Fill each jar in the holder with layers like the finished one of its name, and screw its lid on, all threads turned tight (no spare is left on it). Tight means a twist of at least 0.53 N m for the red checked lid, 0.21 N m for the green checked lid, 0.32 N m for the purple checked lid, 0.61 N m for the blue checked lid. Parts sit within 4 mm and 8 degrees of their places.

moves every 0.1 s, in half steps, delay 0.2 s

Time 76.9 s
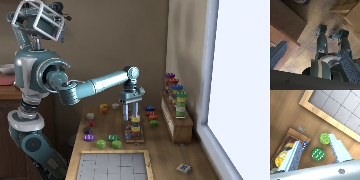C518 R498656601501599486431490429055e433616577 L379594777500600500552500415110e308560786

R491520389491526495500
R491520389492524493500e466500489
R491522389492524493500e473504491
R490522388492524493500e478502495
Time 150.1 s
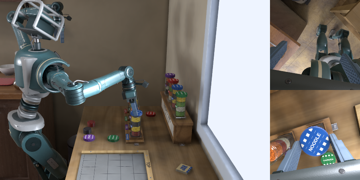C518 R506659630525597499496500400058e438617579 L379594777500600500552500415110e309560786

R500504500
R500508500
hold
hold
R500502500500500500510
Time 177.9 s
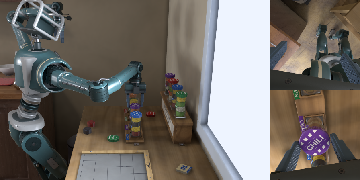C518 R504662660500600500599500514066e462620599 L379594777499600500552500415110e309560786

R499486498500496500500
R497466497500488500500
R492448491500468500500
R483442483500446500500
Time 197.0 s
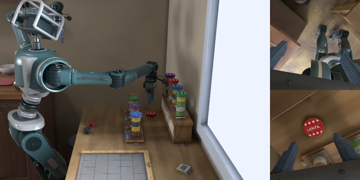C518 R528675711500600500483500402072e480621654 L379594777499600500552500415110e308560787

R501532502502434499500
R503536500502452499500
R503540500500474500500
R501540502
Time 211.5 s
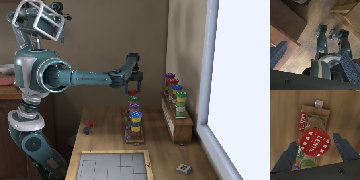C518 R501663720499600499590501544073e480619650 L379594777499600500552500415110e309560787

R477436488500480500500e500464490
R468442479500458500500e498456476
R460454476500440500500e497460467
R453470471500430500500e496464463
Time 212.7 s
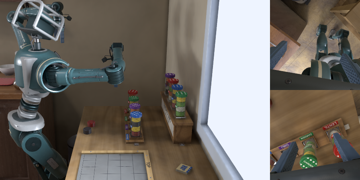C518 R477646706500600500516500599073e478609634 L379594777499600500552500415110e309560787

R492502496
hold
hold
hold
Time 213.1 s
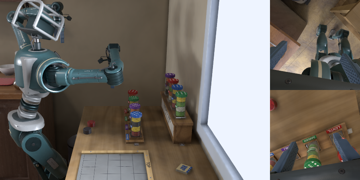C518 R474646704500600500514500599073e478609631 L379594777499600500552500415110e309560787

hold
hold
hold
hold
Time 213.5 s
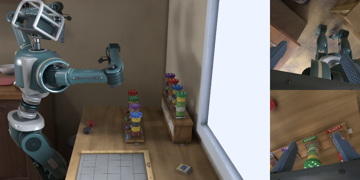C518 R474646704500600500514500599073e478609631 L379594777499600500552500415110e309560787

hold
hold
hold
hold
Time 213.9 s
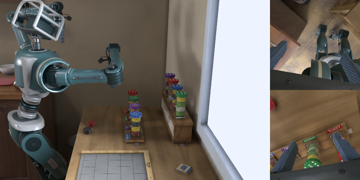C518 R474646704500600500515500599073e478609631 L379594777499600500552500415110e309560787

done
